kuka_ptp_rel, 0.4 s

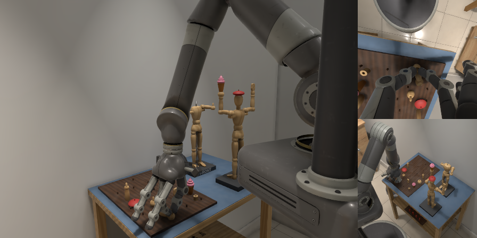R joints -18 36 20 131 -30 18 -62, 366 252 48, -4 8 -100, -44 89 9, 1, tips 0 -14 176, 30 113 166, 0 11 178, -30 113 166. Torso joints 791. Camera -278 472 454, 91 -36 -19, -37 -93 -3

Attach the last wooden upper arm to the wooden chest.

PTP_REL {A1 1.38, A2 -1.86, A3 1.61, A4 0.45, A5 0.56, A6 1.81, A7 -0.80}
GRIP(0.0)
SET_index({index_x 0.0, index_y -9.9, index_z 5.6})
SET_ring({ring_x 0.0, ring_y -10.0, ring_z 5.7})
